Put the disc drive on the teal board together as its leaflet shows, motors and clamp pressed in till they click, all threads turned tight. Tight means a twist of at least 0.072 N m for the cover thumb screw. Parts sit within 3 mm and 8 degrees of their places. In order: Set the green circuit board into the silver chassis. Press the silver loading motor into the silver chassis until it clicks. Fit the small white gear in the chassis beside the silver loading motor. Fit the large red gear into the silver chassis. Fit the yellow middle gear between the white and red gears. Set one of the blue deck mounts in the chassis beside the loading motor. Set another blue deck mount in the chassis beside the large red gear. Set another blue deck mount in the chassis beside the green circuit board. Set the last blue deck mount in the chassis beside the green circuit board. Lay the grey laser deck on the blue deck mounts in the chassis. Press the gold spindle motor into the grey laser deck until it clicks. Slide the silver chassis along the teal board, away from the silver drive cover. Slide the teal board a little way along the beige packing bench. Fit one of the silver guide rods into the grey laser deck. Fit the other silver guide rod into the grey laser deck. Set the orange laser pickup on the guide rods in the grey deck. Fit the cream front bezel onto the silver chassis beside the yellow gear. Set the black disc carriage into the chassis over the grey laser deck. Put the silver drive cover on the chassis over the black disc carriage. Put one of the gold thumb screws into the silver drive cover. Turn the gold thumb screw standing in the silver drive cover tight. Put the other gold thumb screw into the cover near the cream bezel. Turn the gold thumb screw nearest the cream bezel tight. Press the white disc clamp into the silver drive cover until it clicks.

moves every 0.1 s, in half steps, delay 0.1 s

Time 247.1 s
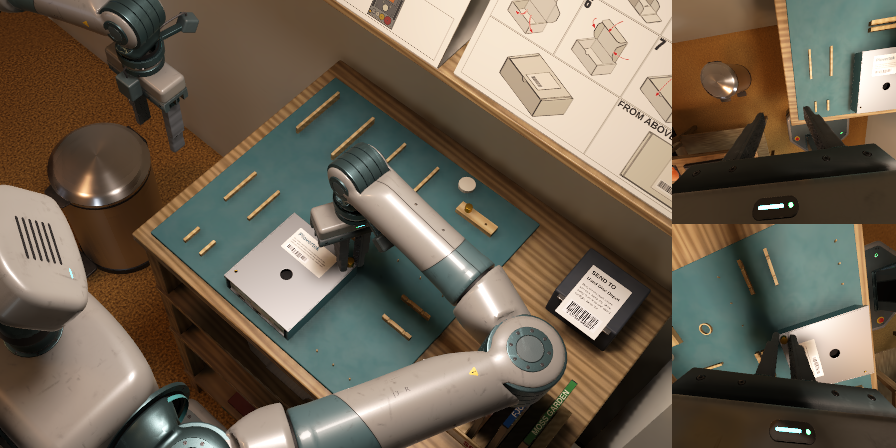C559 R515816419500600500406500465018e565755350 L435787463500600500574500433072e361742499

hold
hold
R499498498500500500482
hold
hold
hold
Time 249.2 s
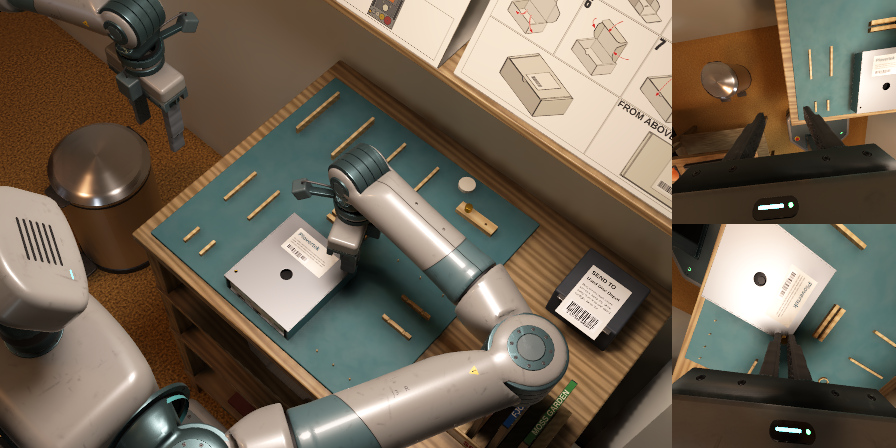C559 R515816418500600501551499586012e565753350 L435787463500600500574500433072e361742499

R499498498498632501500
R499498498498632501500
R499498498498632501500
R499498498498630501500e500492500
R499498498500630500500
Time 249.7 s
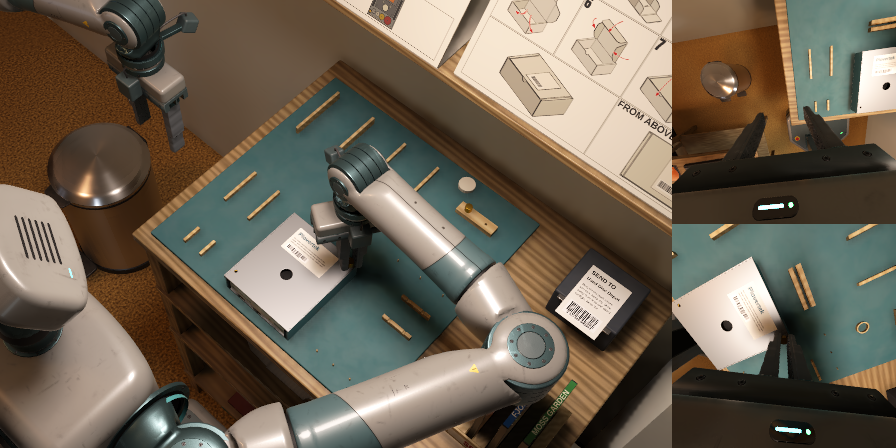C559 R515816418500600500600500505012e565752350 L435787463500600500574500433072e361741499

R499498498500632500500
R500498497500632500500
R499498498500468500500
hold
hold
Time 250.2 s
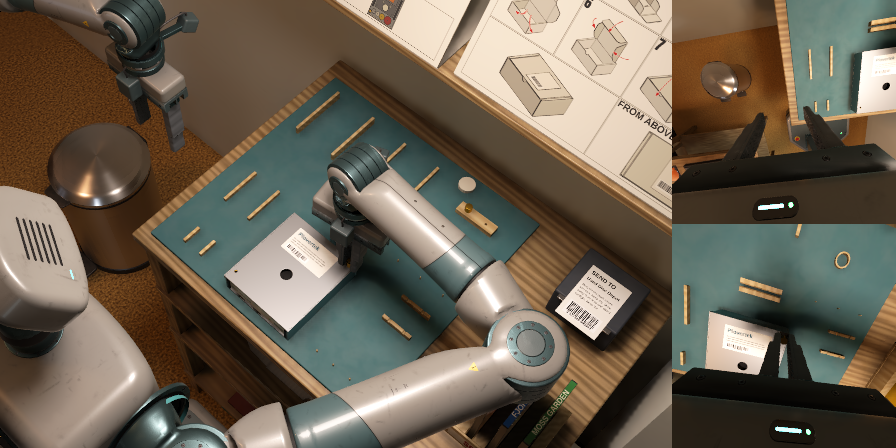C559 R515816418500600500591500458012e565751350 L435787463500600500574500433072e361742499

hold
hold
R499498498500546500500e500492500
R499498498500586500500
R499498498500582500500
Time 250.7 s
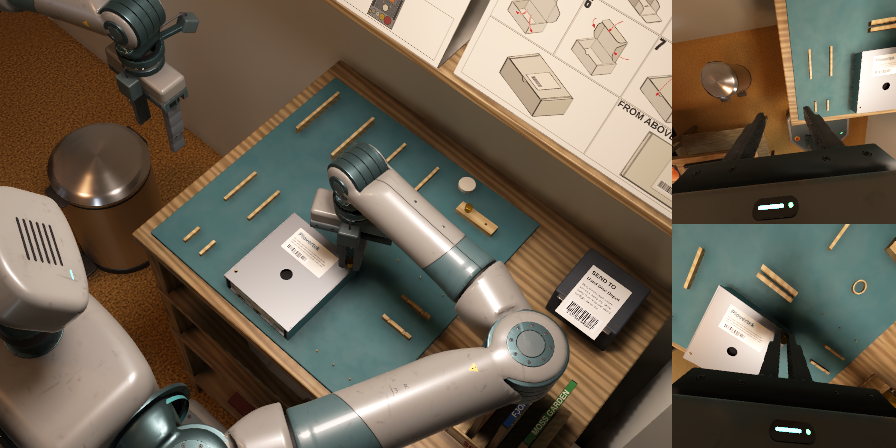C559 R515816418500600500591500459012e565750350 L435787463500600500574500433072e361742499

R499498498500546500500
hold
hold
hold
R499498498501548502500
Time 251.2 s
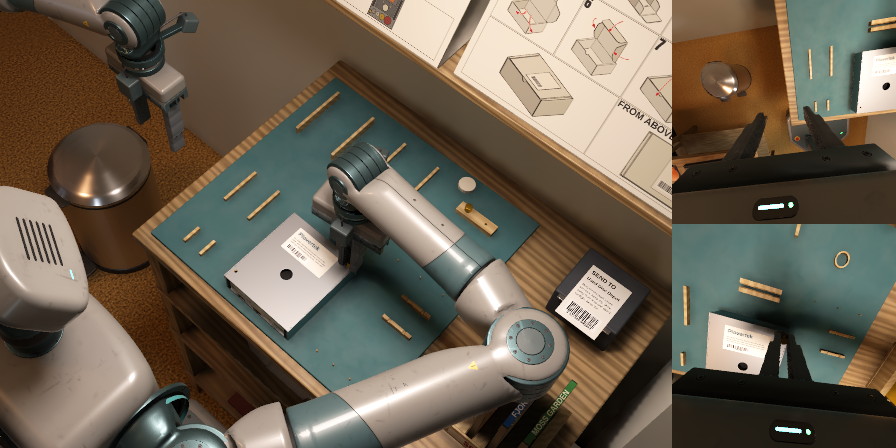C559 R515816419501600500582499442012e565750351 L435787463500600500574500433072e361742499

R499498498501586502500
R499498498501582502500
R499498498500548500500
hold
hold
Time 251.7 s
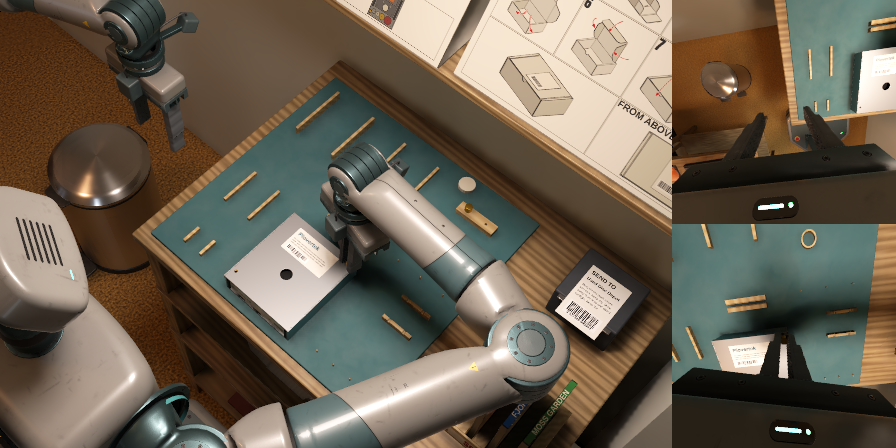C559 R515816418500600500551500414012e565750350 L435787463500600500574500433072e361742499

hold
R499498498500500500510
R499498498500500500507
hold
hold
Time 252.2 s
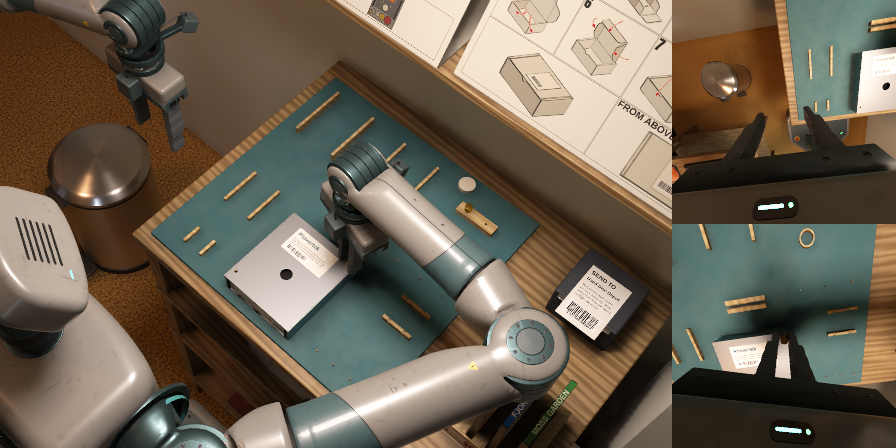C559 R514816419500600500551499414018e564750351 L435787463500600500574500433072e361742499

R500500497500492500500
R500500497500454500500
R500498497501410502500
R500498497501378502500e502504496
R500498497502366499500
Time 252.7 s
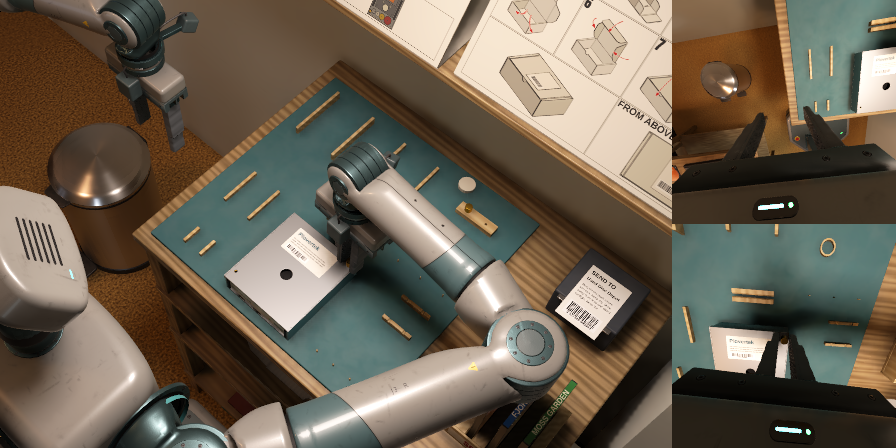C559 R515816418500600500581500442018e565751350 L435787463500600500574500433072e361742499

R499500498502364499500
R499498498502362499500
R499498498500362500500e498502504
R500498497500362500500
R500498497500362500500
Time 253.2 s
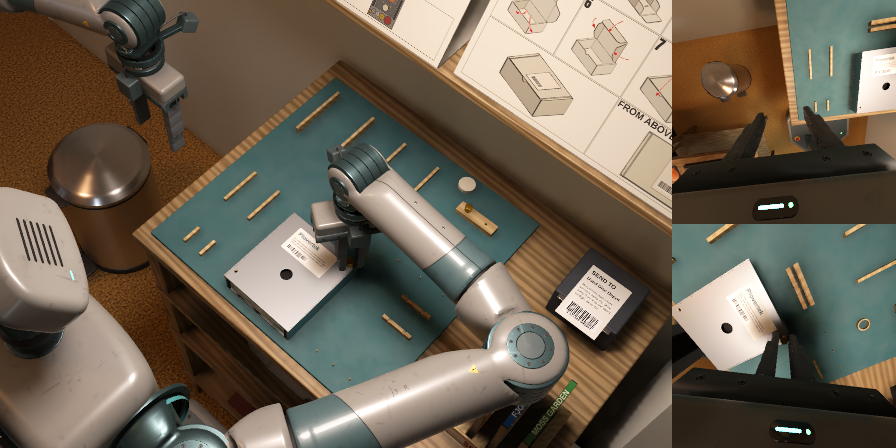C559 R515816418500600500592500540018e565751350 L435787463500600500574500433072e361742499

R500500497500362500500
R499500498502362499500
R499498498502362499500e498506504
R499498498502362499500
R500498497500362500500
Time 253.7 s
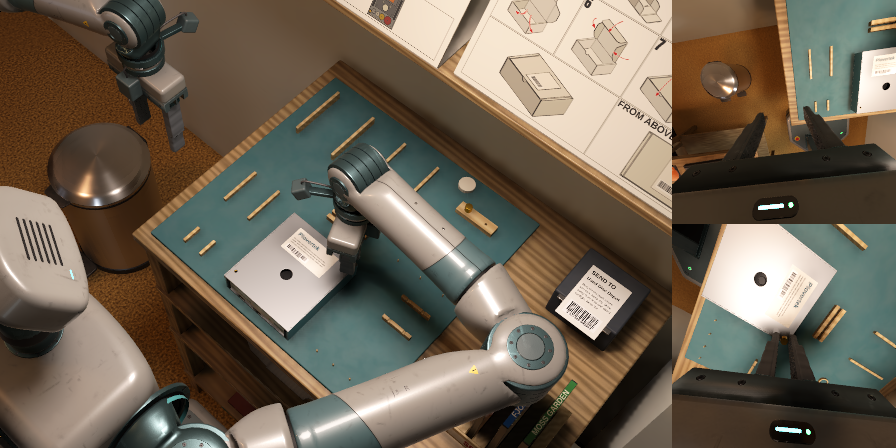C559 R515816418500600500513500599018e565753350 L435787463500600500574500433072e361742499

R500500497500362500500
R500498497500362500500e500504500
R499498498502362499500
R499498498502362499500
R499498498500362500500e498502504
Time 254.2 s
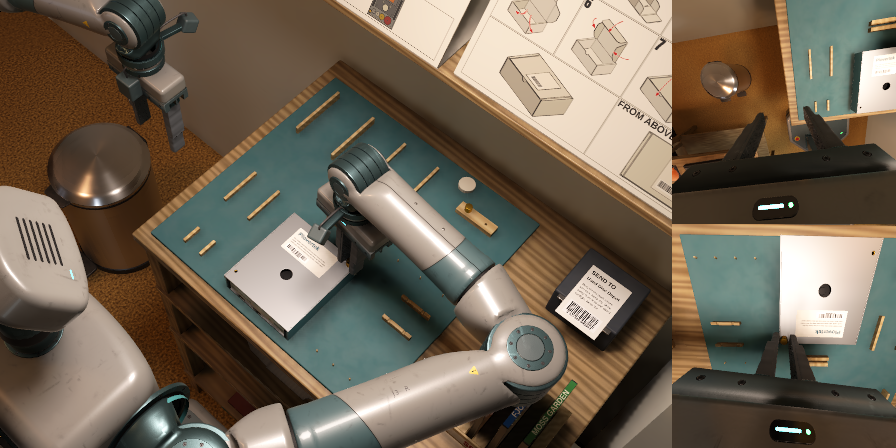C559 R515816418501600500421500562018e565754350 L435787463500600500574500433072e361742499

R499498498500362500500
R499498498500362500500
R500500497500370500500
R500498497500408500500
hold
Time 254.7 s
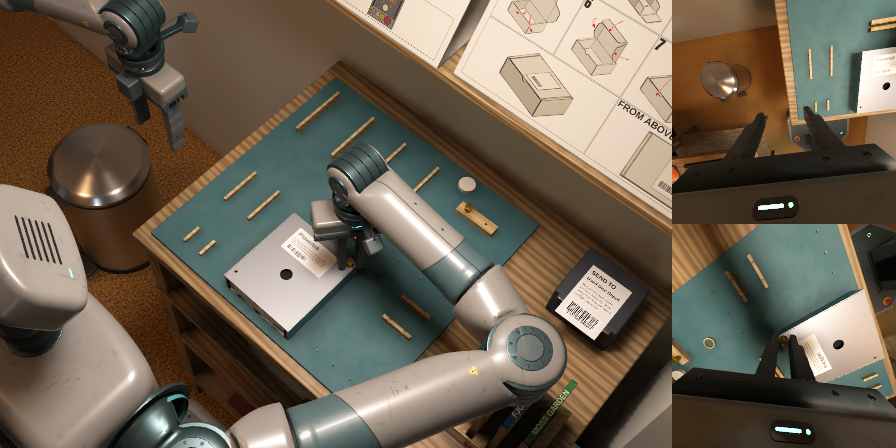C559 R515816418500600500404500471018e565755351 L435787463500600500574500433072e361741499

hold
hold
hold
R500498500500500500482
hold
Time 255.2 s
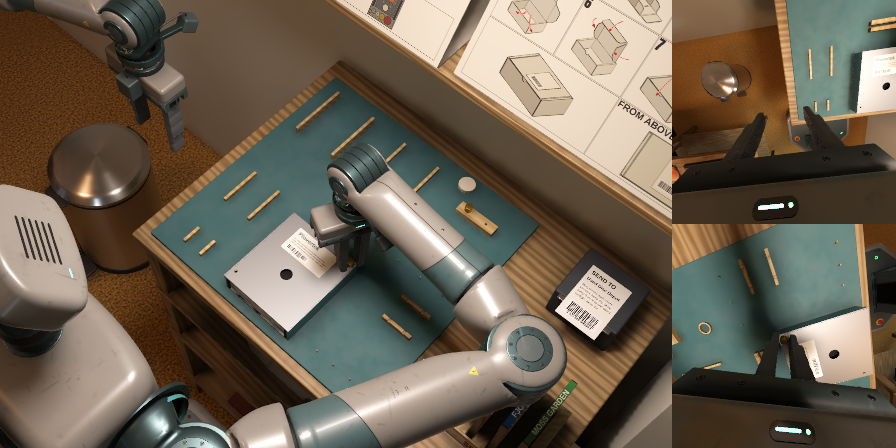C559 R515816418500600500406500465013e565755351 L435787463500600500574500433072e361741499

R499498498
hold
R499498498500508500500
R499498498500544500500
R499498498500582500500e500494497
R500498497500486500500
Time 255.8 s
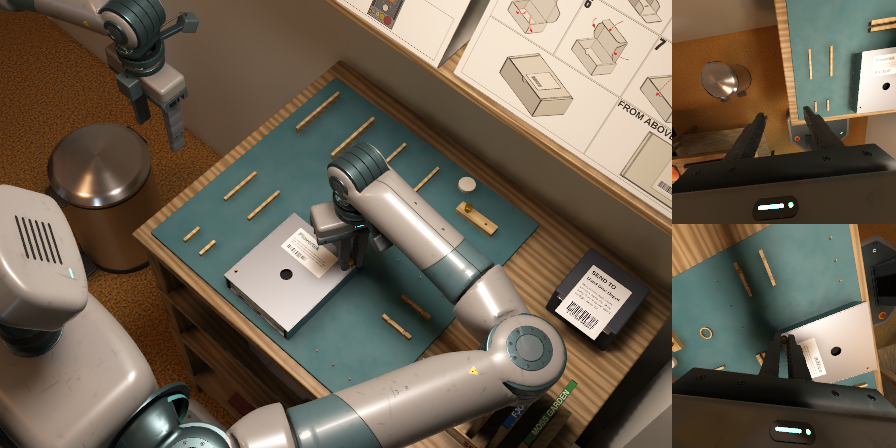C559 R515816419500600500401500485012e565755351 L435787463500600500574500433072e361742499

hold
hold
hold
hold
R500498497500546500500
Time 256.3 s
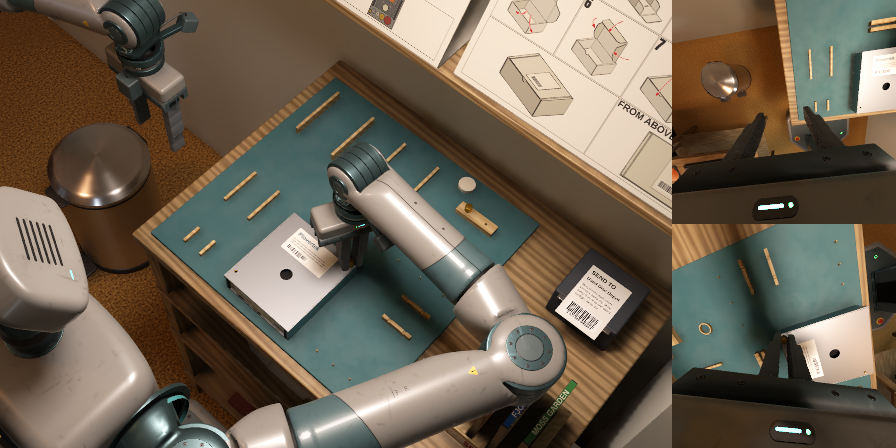C559 R515816419500600500406500466012e565754351 L435787463500600500574500433072e361742499

R500498497500586500500
R500498497500582500500
R499498498500548500500
hold
hold
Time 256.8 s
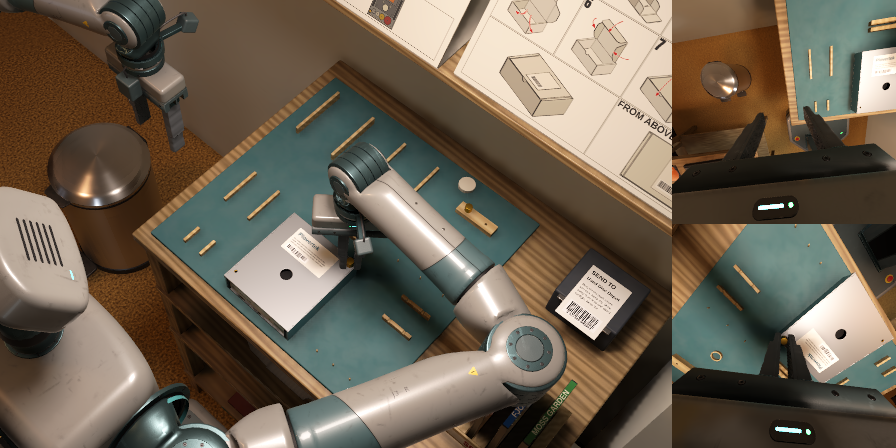C559 R515816418500600500400500506012e565755351 L435787463500600500574500433072e361742499

hold
R499498498502500499511
hold
hold
hold
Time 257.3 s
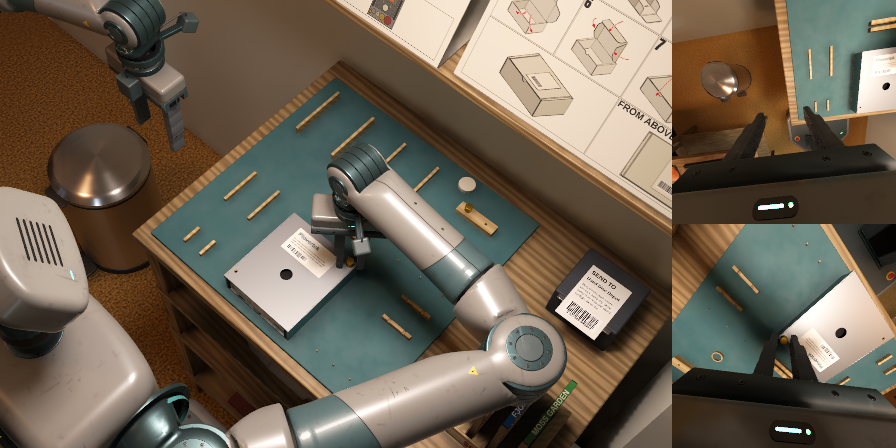C559 R514816418501600500400501507022e565754351 L435787463500600500574500433072e361742499

R500498497
R500488497
R500478497
R499472498
R504476502500504500500
R526486515500522500500
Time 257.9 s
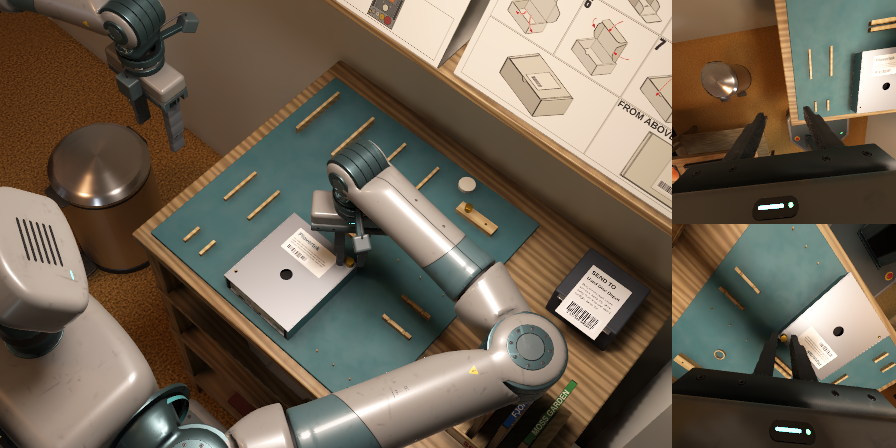C559 R515812419501600500400501507022e565752351 L435787463500600500574500433072e361742499

R554498533500546500500
R585506551500570500500
R603510562500586500500
R614512569500596500500
R616512572502600499500e491502523
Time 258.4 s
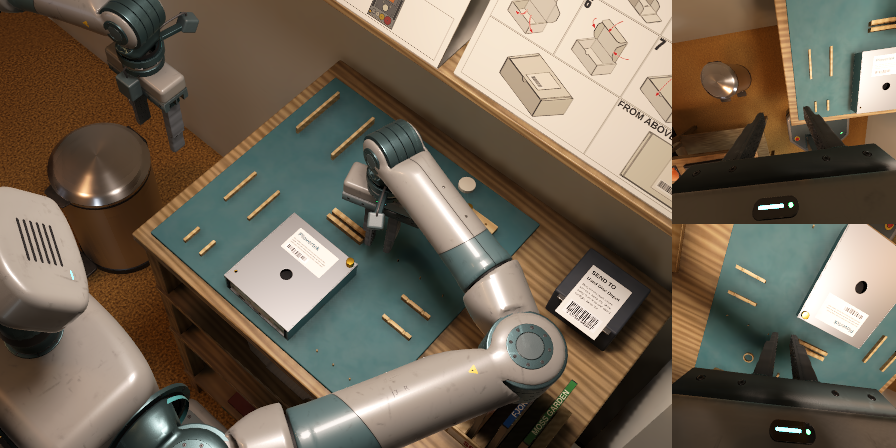C559 R532813429500600499416500554022e564753352 L435787463500600500574500433072e361742499

R617512573502600499500e488500529
R617510573502600499500
R619512572502600499500
R616514572502594496500
R600516562502570496500
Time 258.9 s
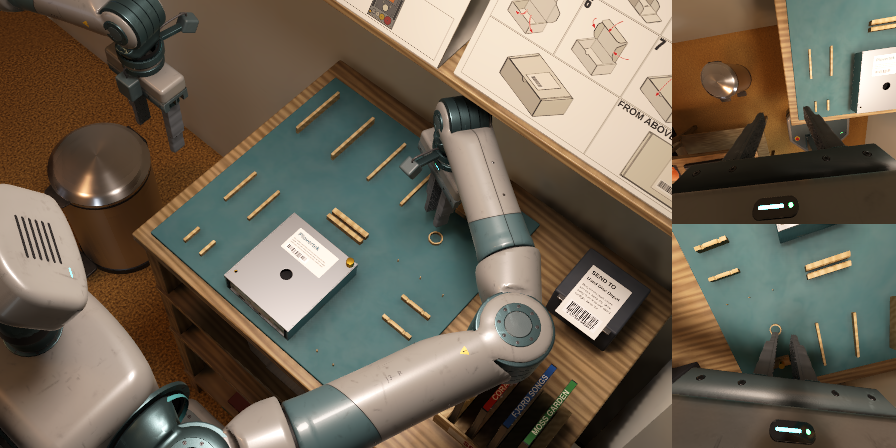C559 R557816445499600499475501597022e560754360 L435787463500600500574500433072e361741499

R578518549502542496500
R547514528
hold
R505500503
R500498500502500499500
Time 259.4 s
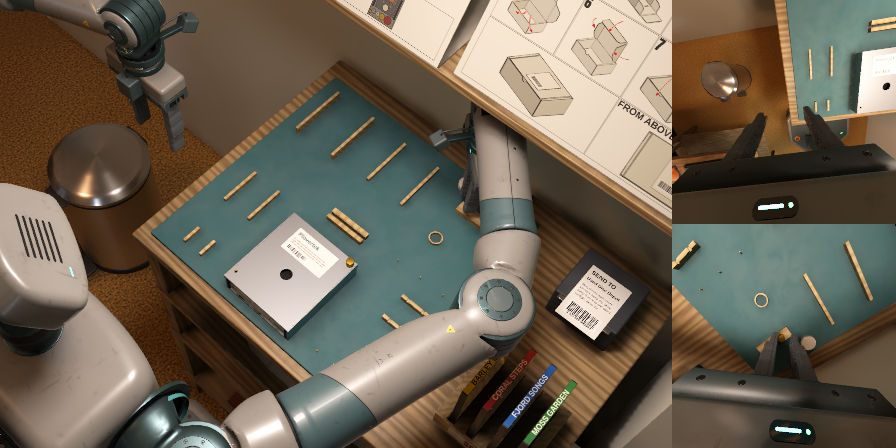C559 R568819451500600500493500600022e557755367 L435787463500600500574500433072e361741499

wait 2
R502498493
R504498489502502499500
R504500489
R502504493
R500508497501502502500
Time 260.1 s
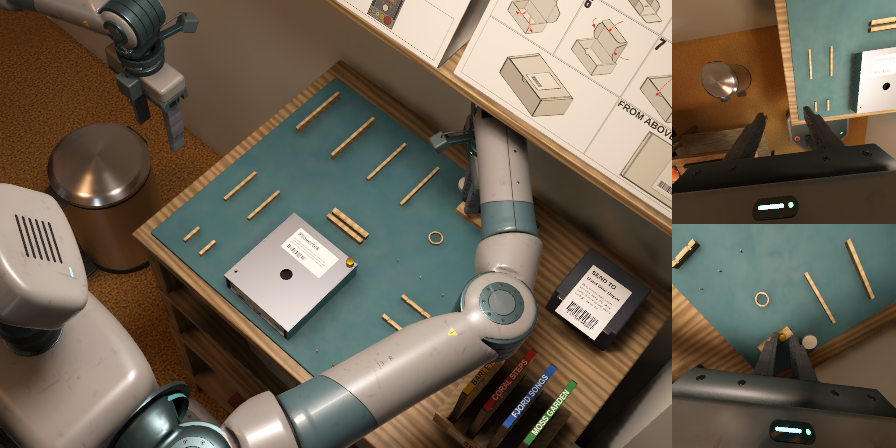C559 R568819450501600500494500600022e558756365 L435787463500600500574500433072e361741499

R499510498
R499510498
R499512498500500500500
R499512498
R499512498
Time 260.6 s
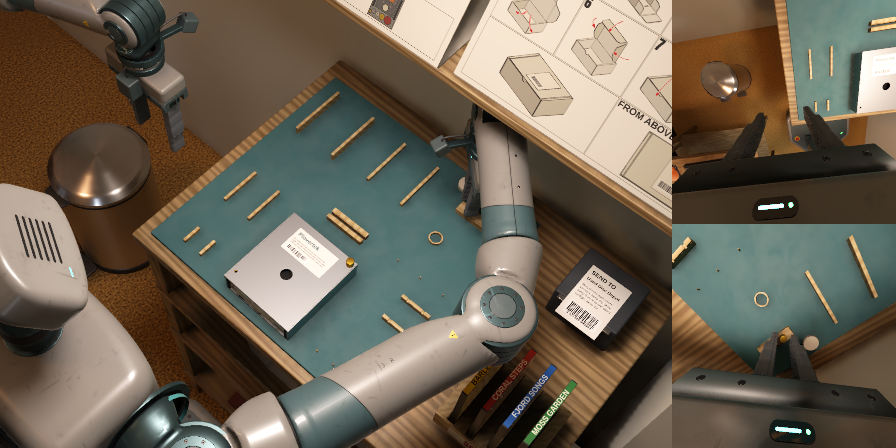C559 R568822451500600501495499600022e558757365 L435787463500600500574500433072e361741499

hold
R500502497
hold
hold
R497498497500500500478
hold
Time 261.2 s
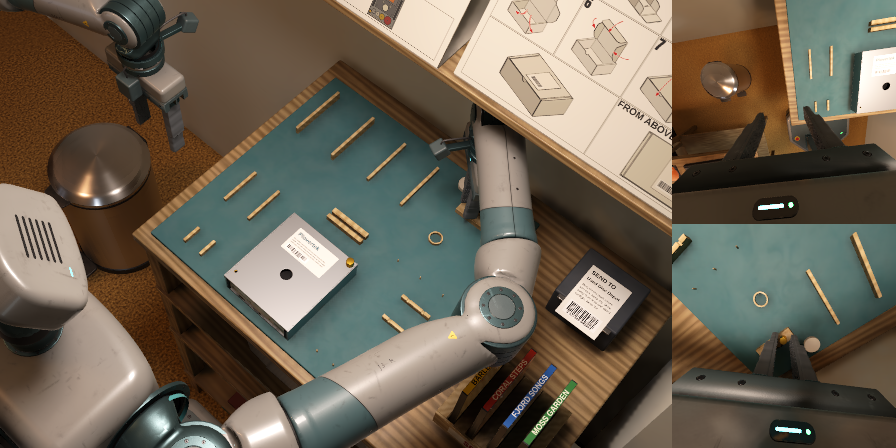C559 R569823451500600501495499600022e558758365 L435787463500600500574500433072e361741499

R499498498
hold
R499486498e497488505 Le503502500
R496460498
R478444490500492500500
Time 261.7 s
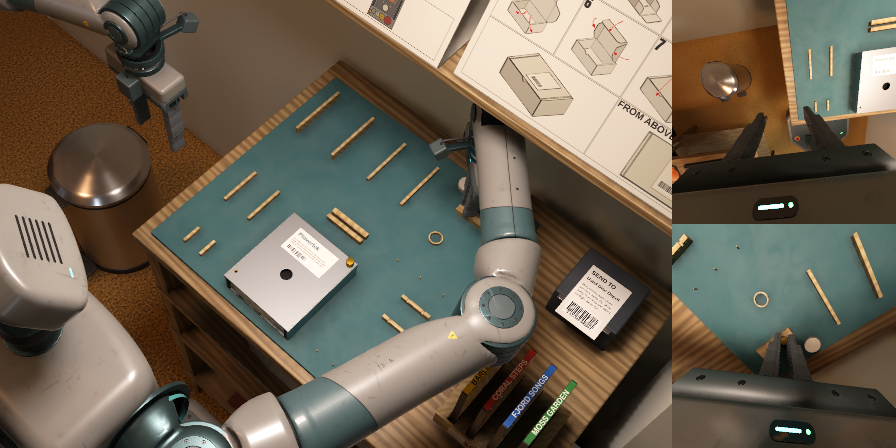C559 R569823450500600500495500600012e558756365 L435787463500600500574500433072e361741499

R441448477500474500500
R406468464500456500500
R386484455500440500500
R378494452498432501500e512502477
R375498451498428501500e507500486
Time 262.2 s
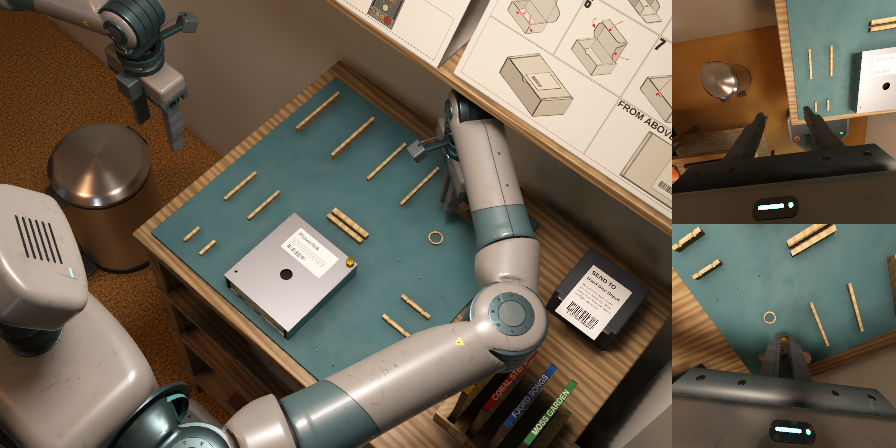C559 R553815445501600501469499595012e561753359 L435787463500600500574500433072e361741499

R375500451498428501500e503500495
R373498453500428503500
R373494453498428504500
R375492451497428503500
R376490453498426501500
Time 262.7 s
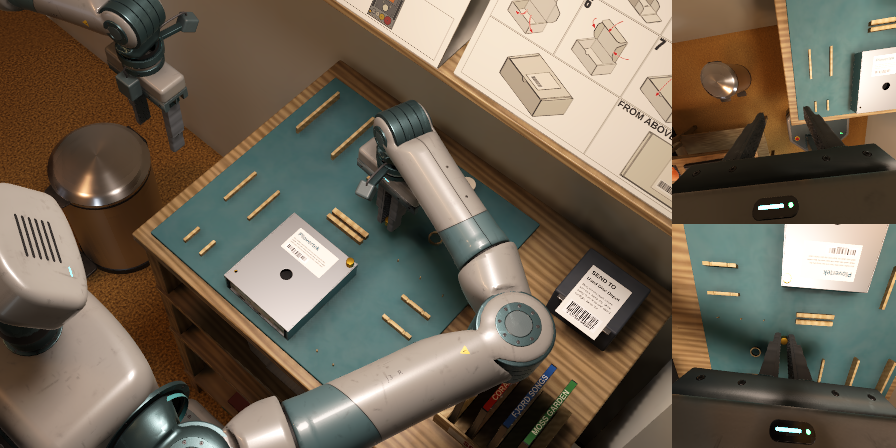C559 R526814436501600501424500566012e561753359 L435787463500600500574500433072e361741499

R376488453498426501500
R375488454498426501500e481492537 Le503504500
R375486451498428501500
R373486453498428501500
R376486453498428501500
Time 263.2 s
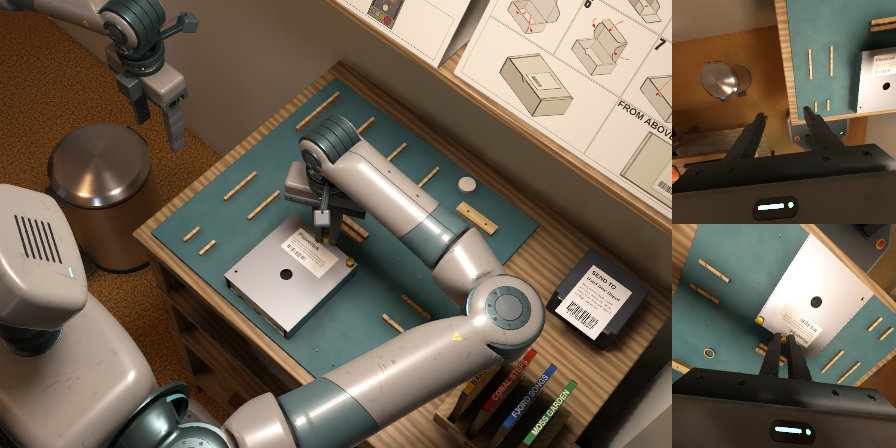C559 R499812426501600500401501516012e557751367 L435787463500600500574500433072e361741499

R376486453498428501500
R376486453498428501500
R386490455501436502500
R405498462500454503500
R434504472500474503500
